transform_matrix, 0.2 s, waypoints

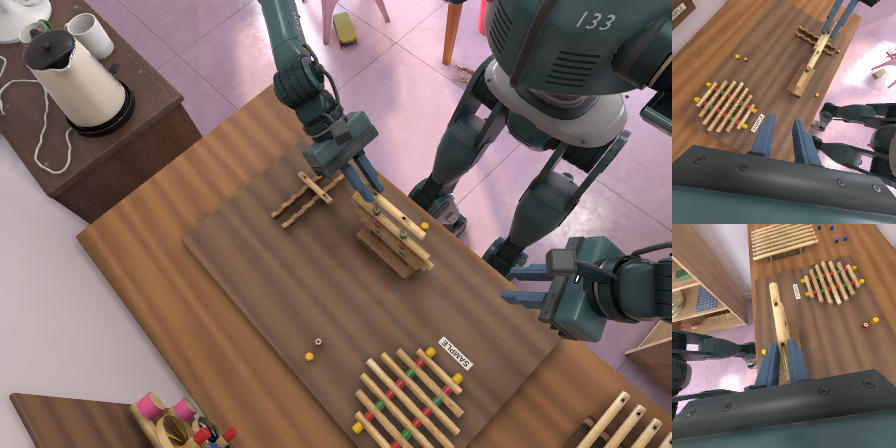R 437 -53 1045, 0 70 -72, 100 0 0, 13. L 431 214 1115, 17 -55 -81, -95 -30 0, 25. Base. Camera 679 217 1721, -21 -36 -91, -72 68 -10
right matrix: 0.003 1.000 0.002 0.437 0.717 -0.004 0.698 -0.053 0.698 0.000 -0.717 1.045; gripper: 0.013
left matrix: 0.247 -0.953 0.175 0.431 -0.776 -0.303 -0.554 0.214 0.581 0.001 -0.814 1.115; gripper: 0.025
base: 0.000 0.000 0.000

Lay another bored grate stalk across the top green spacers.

right matrix: 0.003 1.000 0.002 0.437 0.716 -0.003 0.698 -0.053 0.698 0.000 -0.716 1.034; gripper: 0.000
